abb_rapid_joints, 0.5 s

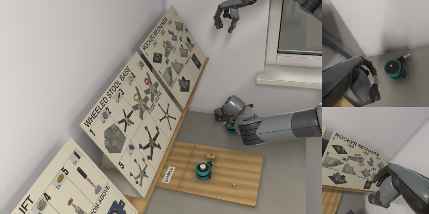R joints 103 51 -52 84 -113 99 -118, 584 -32 1379, 15 6 -99, 97 -20 14, 31, tips 17 23 123, 26 71 125, 6 70 124, -13 40 66. L joints 65 24 -92 76 38 -37 57, 605 -90 841, 0 0 -100, -80 60 0, 6, tips 15 -29 107, 25 -60 108, 6 -45 64, -13 -42 57. Torso joints 727. Base. Camera 73 1160 1956, 47 -66 -59, -85 -52 -10
T_ROB_R: MoveAbsJ [103.2,50.6,-51.7,83.7,-112.8,99.0,-117.9], vmax, fine, tool0;
T_ROB_R: g_MoveTo 31.3;
T_ROB_R: Set_thumb [16.5,22.7,123.5];
T_ROB_R: Set_index [25.7,70.9,124.5];
T_ROB_R: Set_middle [5.6,70.1,124.2];
T_ROB_R: Set_ring [-13.1,40.4,66.2];
T_ROB_L: MoveAbsJ [64.7,23.5,-91.7,76.3,37.6,-36.7,56.9], vmax, fine, tool0;
T_ROB_L: g_MoveTo 6.4;
T_ROB_L: Set_thumb [15.1,-29.4,106.8];
T_ROB_L: Set_index [25.1,-59.7,108.3];
T_ROB_L: Set_middle [5.6,-45.1,63.5];
T_ROB_L: Set_ring [-13.5,-42.0,56.6];
Set_torso [726.7];
Set_base [0.0,0.0,0.0];

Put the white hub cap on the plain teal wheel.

T_ROB_R: MoveAbsJ [103.3,50.5,-51.8,83.7,-112.9,99.0,-117.8], vmax, fine, tool0;
T_ROB_R: g_MoveTo 31.8;
T_ROB_R: Set_thumb [16.6,22.5,123.5];
T_ROB_R: Set_index [25.5,70.9,124.5];
T_ROB_R: Set_middle [5.6,69.9,123.9];
T_ROB_R: Set_ring [-13.3,40.7,66.3];
T_ROB_L: MoveAbsJ [65.2,11.9,-92.9,66.4,37.3,-36.7,57.9], vmax, fine, tool0;
T_ROB_L: g_MoveTo 0.0;
T_ROB_L: Set_thumb [20.5,-46.4,98.8];
T_ROB_L: Set_index [24.1,-42.6,97.5];
T_ROB_L: Set_middle [5.6,-45.1,63.4];
T_ROB_L: Set_ring [-13.2,-41.2,57.0];
